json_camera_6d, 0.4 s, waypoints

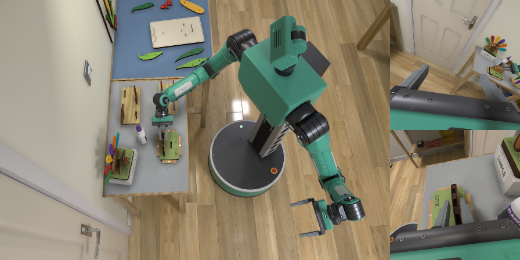R -172 43 1762, 3 98 21, -100 4 -3, 22. L 415 362 1298, -88 30 35, -25 -95 19, 110. Base. Camera 1734, 1 -39 -92
{"right": {"position": [-0.172, 0.043, 1.762], "rotation": [0.034, 0.213, -0.976, -0.999, 0.038, -0.026], "gripper": 0.022}, "left": {"position": [0.415, 0.362, 1.298], "rotation": [-0.392, -0.079, -0.916, -0.251, -0.949, 0.189], "gripper": 0.110}, "base": [0.000, 0.000, 0.000]}

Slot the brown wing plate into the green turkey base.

{"right": {"position": [-0.187, -0.029, 1.751], "rotation": [0.031, 0.239, -0.971, -0.999, 0.037, -0.023], "gripper": 0.022}, "left": {"position": [0.415, 0.361, 1.298], "rotation": [-0.392, -0.080, -0.916, -0.251, -0.949, 0.190], "gripper": 0.110}, "base": [0.000, 0.000, 0.000]}
